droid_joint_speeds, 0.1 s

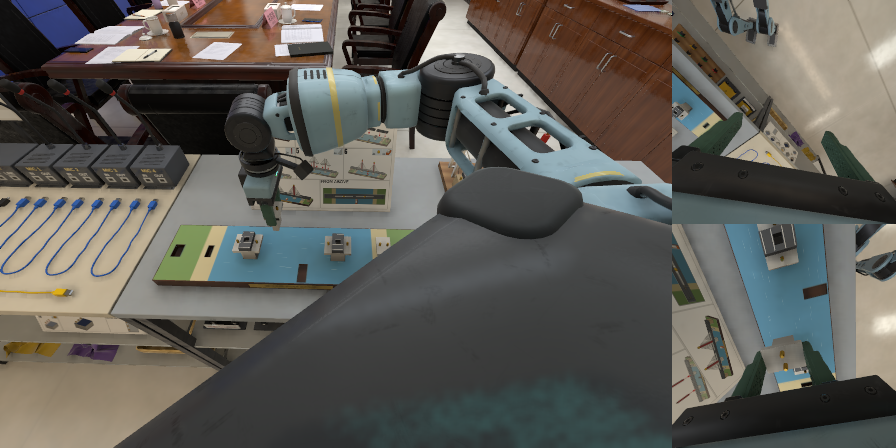R joints 106 35 -97 92 89 -82 7, 513 -179 960, 0 1 -100, -77 64 1, 49. L joints 126 65 -79 121 -68 109 -119, 355 300 1183, 0 1 -100, 0 100 1, 110. Torso joints 476. Base. Head -38 51. Camera 122 -51 1391, 50 -38 -78, -62 -79 0

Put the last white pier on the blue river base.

[0.01, 0.09, 0.00, 0.11, -0.01, 0.02, 0.02, 0.65, 0.04, -0.04, 0.02, 0.07, 0.05, 0.01, 0.12, 0.00, 0.000, 0.100, 0.123, 0.00, 0.00, 0.00]
